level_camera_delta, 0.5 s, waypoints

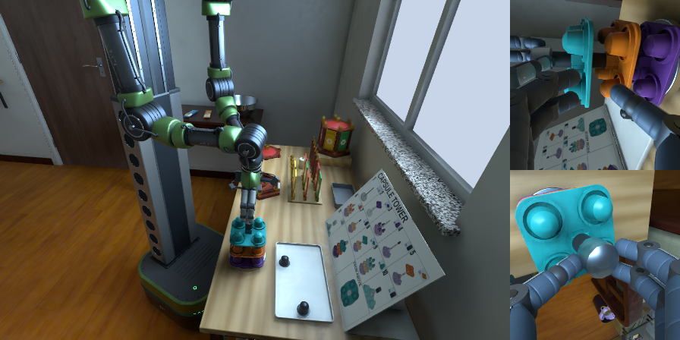R -7 538 607, -5 90 -42, -8 -43 -90, 25, tips 0 -19 145, 12 26 146, -12 21 147. L -3 604 700, -2 15 -99, 0 99 15, 27, tips 0 23 146, 12 -22 147, -12 -22 146. Base. Camera 722, 1 53 85, 100 -3 0

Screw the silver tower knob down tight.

R506502496499644499485t500508498i500494498m500497499 L501500500500500500501m500500500 B500500500
